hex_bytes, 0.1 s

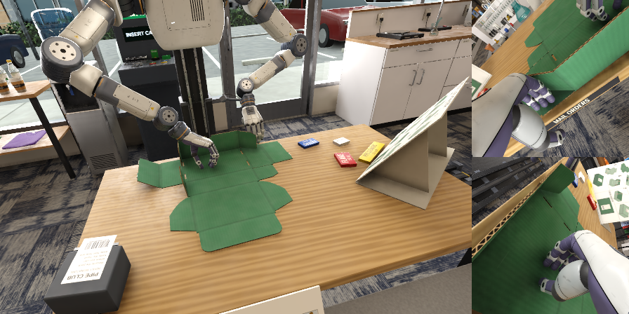R -148 509 785, 8 97 -23, 96 -2 27, 19, tips 15 29 125, 21 62 125, 4 64 125, -12 65 121, -28 67 109. L 25 507 959, 2 100 -9, -18 9 98, 47, tips 15 -16 124, 21 -77 125, 4 -78 125, -12 -79 122, -27 -80 109. Base. Camera 528, -4 53 85, 100 7 0

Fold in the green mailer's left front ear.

800800800800800800ACE80080080080280C7FA80080080080080080080080080088C7AD80C800800800834800800800800800800800800800800800800800800800800800800
